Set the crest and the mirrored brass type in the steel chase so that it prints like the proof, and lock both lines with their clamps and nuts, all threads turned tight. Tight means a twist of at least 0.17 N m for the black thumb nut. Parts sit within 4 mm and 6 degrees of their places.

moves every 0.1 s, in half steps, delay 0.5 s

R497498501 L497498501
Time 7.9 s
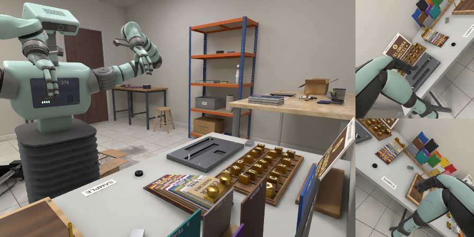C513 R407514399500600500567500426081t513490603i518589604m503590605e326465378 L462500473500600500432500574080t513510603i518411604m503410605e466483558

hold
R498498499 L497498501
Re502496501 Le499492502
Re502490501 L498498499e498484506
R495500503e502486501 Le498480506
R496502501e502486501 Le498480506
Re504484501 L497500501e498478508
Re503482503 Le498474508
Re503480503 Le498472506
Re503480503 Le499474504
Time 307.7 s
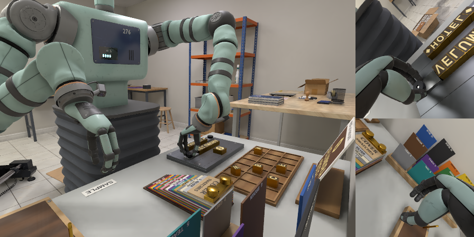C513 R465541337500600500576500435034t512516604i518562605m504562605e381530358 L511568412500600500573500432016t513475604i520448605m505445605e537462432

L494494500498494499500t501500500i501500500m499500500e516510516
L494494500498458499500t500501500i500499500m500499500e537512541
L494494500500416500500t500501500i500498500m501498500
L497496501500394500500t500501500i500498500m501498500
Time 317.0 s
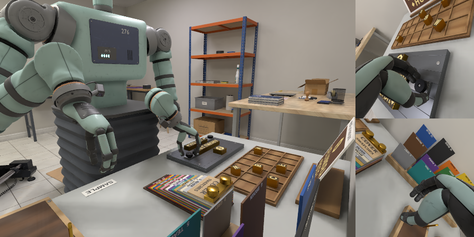C513 R465541337501600500576500435034t512516604i518562605m504562605e381530358 L510567412500600500403500476031t513482604i520439605m506439605e492542479

L499498502500506500500t500496500i500504500m500504500
L499498502500536500500t500497500i500504500m500504500e555492526
L499496502500570500500t500497500i500504500m500499500e614472544
L499496502500588500500t500497500i500504500m500499500
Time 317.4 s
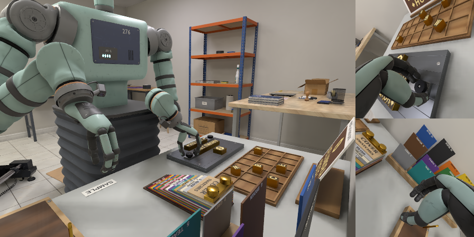C513 R465541337500600500576500435034t512516604i518562605m504562605e381530358 L510568412500600500403500476029t513482604i520440605m506440605e491542479

L499498502499592502500t500497500i500501500
L501498504501594503500t500493499i499504499m500505499
L501498504501594503500t500484495i498508497m499510497e627384515
L501498503501594503500t501478491i498512496m499512495
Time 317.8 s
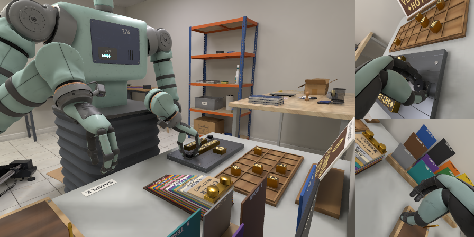C513 R465541337501600500576500435034t512516604i518562605m504562605e381530358 L510568412501600500400501495021t513477604i520444605m506444605e504539484

L501496503501594503500e579390510
L501496503499594502500t499478491i499514495m500510496
L499498502499596502500t497479492i499516495e551400491
L499498502501596503500t495479492m500509497
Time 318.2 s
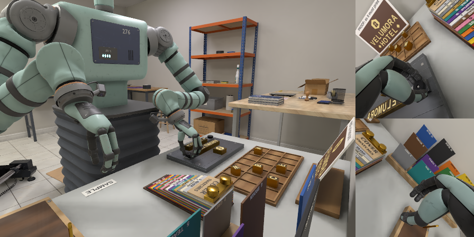C513 R465541337500600500576500435034t512516604i518562605m504562605e381530358 L510568412501600500416501554019t514476604i520446605m506443605e530524488

L500496500501596503500i498511496m500511496
L498496499499594502500e523384400
L499498497500594500500
L501498496500594500500t498479492i498507498
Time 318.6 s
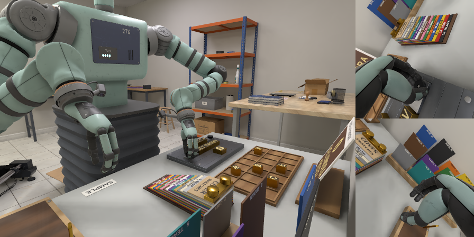C513 R465541337500600500576500435034t512516604i518562605m504562605e381530358 L510568412501600500472500596017t518475604i520443606m505446604e547501490

L502498494500594500500
L502496494501596498500
L501496496501596498500t496482493i498505498m500509496e432468389
L499496496501596498500t495483494i498504498e451500428
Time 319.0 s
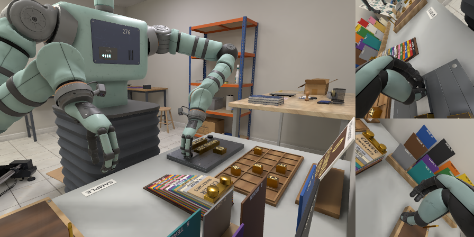C513 R465541337500600500576500435034t512516604i518562605m504562605e381530358 L509568413500600499551501586013t514474604i521451604m505446605e555471469

L497496495501596498500t495484494e466516454
L497496495501594498500e470522461
L495496494501594498500t496481493i499506498m501510496e474524469
L493496496501590498500t496479492i499507497m501511495e480528477
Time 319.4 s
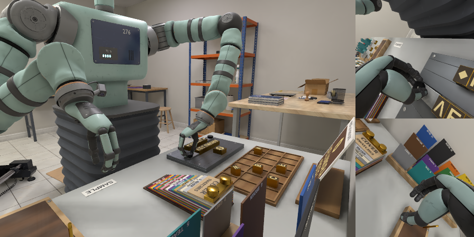C513 R465541337500600500576500435034t512516604i518562605m504562605e381530358 L510568413499600499595501530014t515474604i521450605m505446605e543457440

L493496496501580498500i499508498m500512495e479520479
L493496496499548497500i498507498e483512482
L490496497498516499500i498506498e489504488
Le497502497
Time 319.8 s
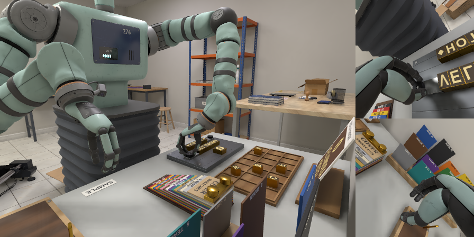C513 R465541337500600500576500435034t512516604i518562605m504562605e381530358 L511568413499600500595501468014t514474604i520449604m504445605e538459434

Lt497481493i499505498m500511496
Lt497482493
L490496497t497486496i499504499m500508497
L490494497t499495499i499501500m500503499
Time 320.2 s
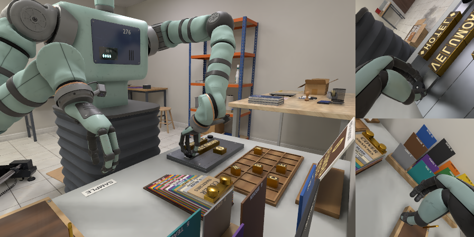C513 R465541337500600500576500435034t512516604i518562605m504562605e381530359 L511568413500600500564500423014t513474604i520450605m505445605e534463430

L490494497500496500500t500501500i499500500m500499500
L490494497500468500500i500499500
L492494498498436499500t499501500i500498500m500498500
L496496499498420499500t499501500i500499500m500497500
L497498501497414501500t499504500i500494500m500494500
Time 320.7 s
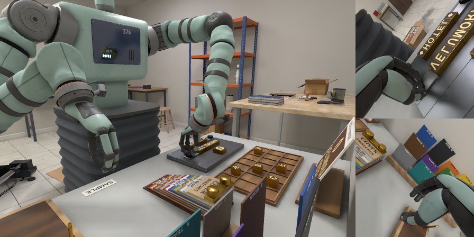C513 R465541337500600500576500435034t512516604i518562605m504562605e381530358 L511568413500600500563500423014t513475604i521450605m504445605e535463430

L497498501497412501500t500505500i499492500m501496500
L499498502499412502500t500505500i499492500
L499500502500418500500t500502500i499496500
L499500502500430500500i500499500
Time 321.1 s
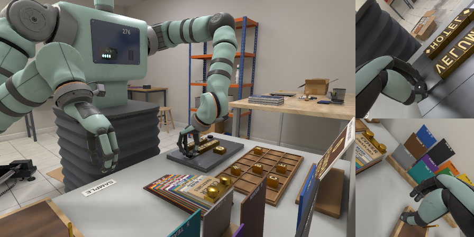C513 R465541337501600500576500435034t512516604i518562605m504562605e381530358 L510567412501600500585499447020t514478605i521447605m504444605e541463437

L499498502497460501500i500501500
L499498502498488499500
L498498499
hold
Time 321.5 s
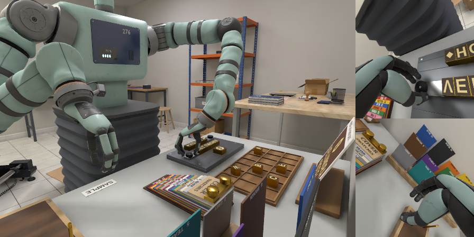C513 R465541337500600500576500435034t512516604i518562605m504562605e381530358 L510567412500600500599500511031t513483605i520439605m505439605e549463451

hold
hold
L499498504t500494500i500505500m500505500
hold
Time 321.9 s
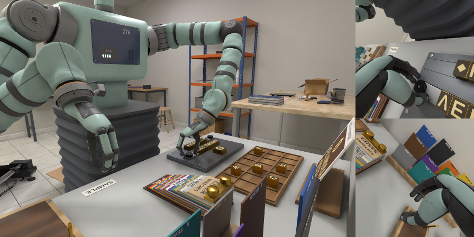C513 R465541337500600500576500435034t512516604i518562605m504562605e381530358 L510568412500600500593500536031t513483605i520439605m505439605e551463455

Li500505500m500506500
Lt500495500i500505500m500506500
Lt499500500i500505500m500506500
Li500501500m500502500
Lt501483495i499507498m500508496
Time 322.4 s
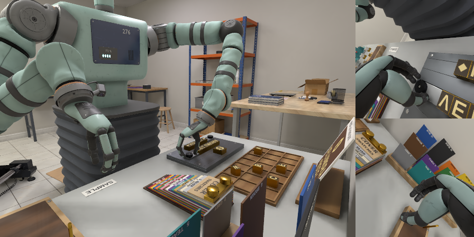C513 R465541337500600500576500435034t512516604i518562605m504562605e381530358 L510568412501600500593499536029t513482605i520440605m505440606e551463454

L499500502500504500500t504467486i498514494m499515492
L499498502500522500500t506459477i497520491m499521488
L499498502500542500500
L497498501500550500500t505461477m500520489
L496496499500552500500t504462478i496519492m502521489
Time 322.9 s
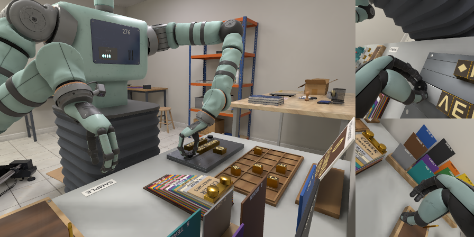C513 R465541337500600500576500435034t512516604i518562605m504562605e381530358 L510567412501600500593499536020t513479605i520446606m505446606e551463454

L496496499500550500500
L497496501500546500500
L498498499500542500500t500462478i502521491m501518490
L498498499500538500500
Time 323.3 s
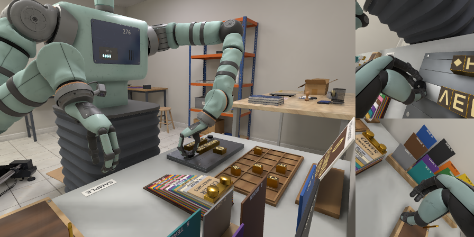C513 R465541337500600500576500435034t512516604i518562605m504562605e381530358 L510568412500600500599500515013t515474604i520448605m502447605e549464450

L499496502501534498500t494464478i503522490
L499496502501530498500t491465481i503521491m500516492
L501496504500526500500t489471486i501516494m499513494
L499498504498524499500i495511496m497515493
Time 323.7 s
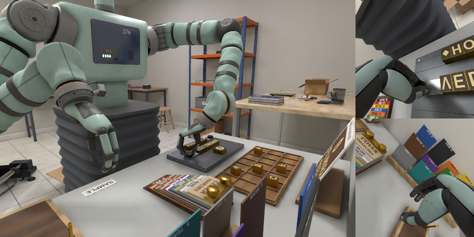C513 R465541337500600500576500435034t512516604i518562605m504562605e381530358 L510568412500600500598500483012t519473604i514447605m502449604e546464445

L497498501499522497500t497466482i494510496m497518491
L496498499501522498500t501463479i496514494m499520489
L494498498500522500500t501461478i497516493m499521488
L496498499500522500500m497521489
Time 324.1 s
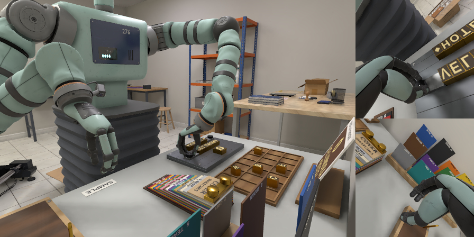C513 R465541337500600500576500435034t512516604i518562605m504562605e381530358 L510568412500600500590500457013t519474604i523449605m507448605e542465439

L494498498500522500500
L494498498500522500500e478496476
L494498498500522500500
L494498498498522499500
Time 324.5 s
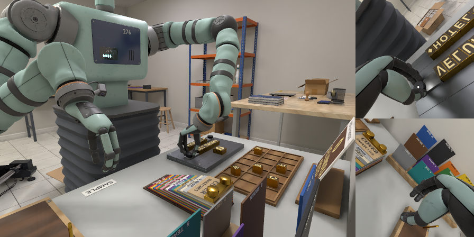C513 R465541337500600500576500435034t512516604i518562605m504562605e381530358 L510568412500600500582500442014t513475604i520450605m507446605e540464435

L494498500498514499500
hold
hold
L494496500t499478492i498508497m500511495
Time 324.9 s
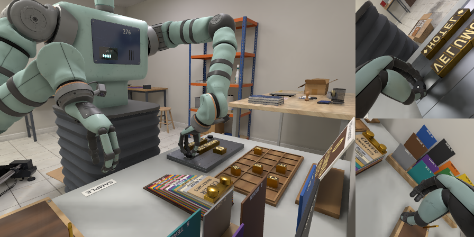C513 R465541337500600500576500435034t512516604i518562605m504562605e381530358 L511568412500600500571500429014t513474604i521450605m505447605e536464432

L494494500t500501500i500501500m500501500
Li500499500m500499500
L496494499500494500500t500501500i500498500m499498500
L496496499500468500500t499501500i500498500m500498500
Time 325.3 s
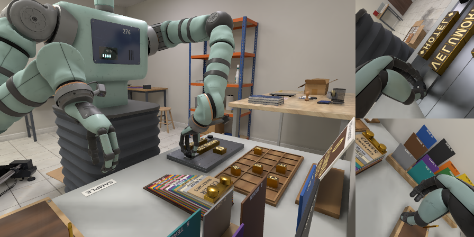C513 R465541337500600500576500435034t512516604i518562605m504562605e381530359 L511568412500600500563500422014t513475604i521450605m505447605e534463430

L497498501500438500500i500498500m500497500
L501498503498422499500t499507499i500492500m500493500
L501498504498416499500t499506500i499491500m500495500
L499498504499422502500t499504500i499494500
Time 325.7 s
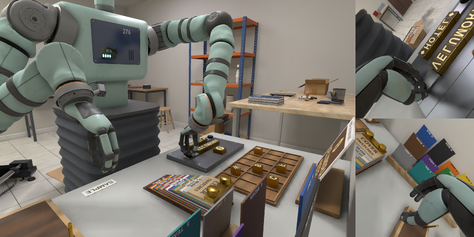C513 R465541337500600500576500435034t512516604i518562605m504562605e381530359 L510567412500600500563500423018t514478605i521448605m505445606e534463430

L499500502499434502500i499499500
L499498502500460500500t500499500i499501500
hold
hold
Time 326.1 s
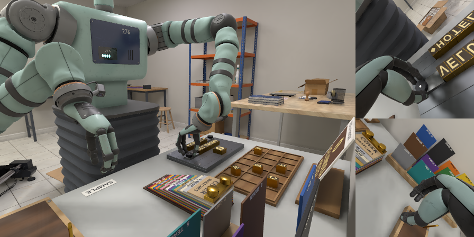C513 R465541337501600500576500435034t512516604i518562605m504562605e381530358 L510567412501600500588499453024t513480605i522444605m505442606e541464437

hold
L499498502t500497500i500502500m500504499
L499500502t500495500i500504500m500506499
Li500504500
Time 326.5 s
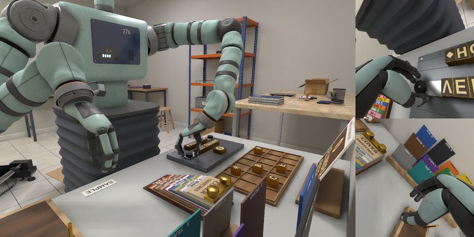C513 R465541337500600500576500435034t512516604i518562605m504562605e381530358 L510568412500600500600500499032t513484605i520439605m505439606e547464447

Lt500496500i500505500m500505500
Lt500496500i500504500m500504500
Lt500501500i500505500m500504500
Li500505500m500499500
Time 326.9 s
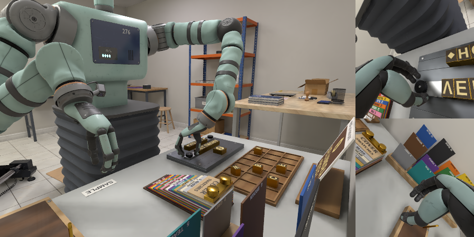C513 R465541337500600500576500435034t512516604i518562605m504562605e381530358 L510568412500600500600500500029t513482604i520440605m505440605e547464447

L499498502498502499500t500499500i500501500m500501500
L501498503498516499500t501482495i499507497m500507497
L501498503500534500500t503470489i498513495m499514494
L500498500500542500500t503469487i498514494m499515493
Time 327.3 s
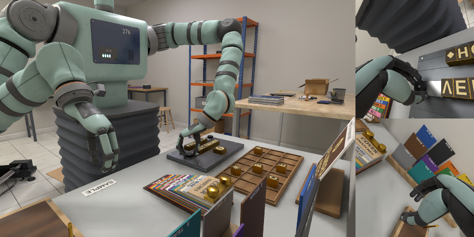C513 R465541337500600500576500435034t512516604i518562605m504562605e381530358 L510568412500600500600500500020t513479605i520446605m505446605e547464447

L497498501500542500500i497514494
L497498501500536500500t501468484i497516493m500516492
L499496502500532500500t500465481i497518492m500517491
L499496504500530500500t499462478i497521491m499518490
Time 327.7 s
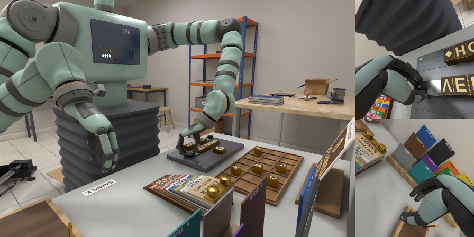C513 R465541337500600500576500435034t512516604i518562605m504562605e381530358 L510568412500600500599500487016t514476604i520448605m505446605e546464445

L499498504500528500500i496520491
L501498504501526498500
L501496504501526498500
L503496503500524500500
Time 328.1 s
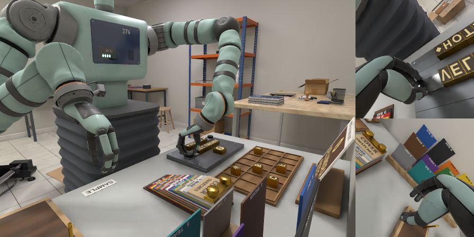C513 R465541337500600500576500435034t512516604i518562605m504562605e381530358 L510568412500600500591500459015t517475604i521448605m506447605e542464439

L501498503500522500500
L501498503501522498500t496462478
L501496503501522498500
L501496503500522500500
